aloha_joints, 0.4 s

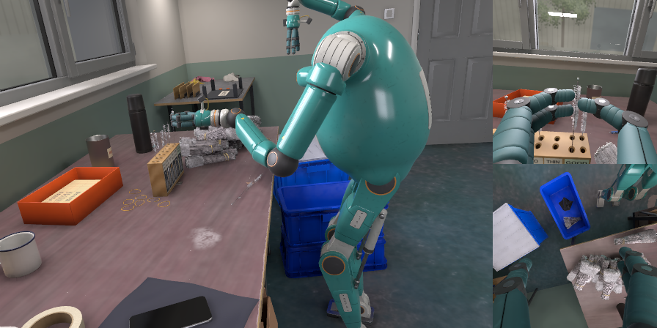R joints -28 103 69 108 113 -112 -63, 298 -451 1141, 0 0 -100, 0 100 0, 126, tips 0 -75 146, 12 74 147, -12 74 147. L joints 35 17 -30 102 -55 -59 159, 621 155 976, 97 22 6, 22 -97 2, 4, tips 0 12 129, 12 -8 131, -12 -9 130. Torso joints 465. Base. Camera -89 1319 1273, 33 -88 -35, -94 -32 -8
[0.618, 0.291, -0.530, 1.783, -0.955, -1.032, 2.774, 0.03, 0.000, 0.012, 0.129, 0.012, -0.008, 0.131, -0.012, -0.009, 0.130, -0.492, 1.801, 1.206, 1.887, 1.978, -1.947, -1.096, 1.00, 0.000, -0.075, 0.146, 0.012, 0.074, 0.147, -0.012, 0.074, 0.147, 0.465, 0.000, 0.000, 0.000]

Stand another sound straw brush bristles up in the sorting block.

[0.562, 0.221, -0.483, 1.687, -1.042, -0.929, 2.826, 0.00, 0.000, 0.006, 0.125, 0.012, -0.003, 0.128, -0.012, -0.005, 0.128, -0.491, 1.801, 1.206, 1.886, 1.978, -1.947, -1.095, 1.00, 0.000, -0.075, 0.146, 0.012, 0.074, 0.147, -0.012, 0.074, 0.147, 0.465, 0.000, 0.000, 0.000]
